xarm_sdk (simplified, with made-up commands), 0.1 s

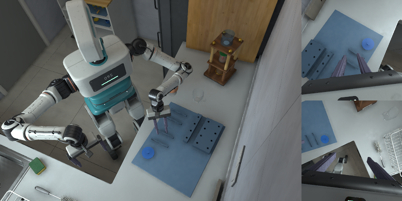R 429 -272 1095, 0 0 -100, 0 -100 0, 128. L 434 122 898, 33 -14 -93, -40 -92 0, 42. Base. Camera 981 -167 2198, -49 23 -84, 55 83 -10
right.set_servo_cartesian([429.2, -272.0, 1095.2, 180.0, 0.0, 0.0])
right.set_gripper_position(850)
left.set_servo_cartesian([433.8, 122.4, 898.3, -179.8, -21.4, -23.8])
left.set_gripper_position(277)
base.move(0.0, 0.0, 0.0)

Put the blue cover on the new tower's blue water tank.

right.set_servo_cartesian([429.1, -272.0, 1095.2, 180.0, 0.0, 0.0])
left.set_servo_cartesian([436.2, 73.3, 876.1, -180.3, -23.4, -29.4])
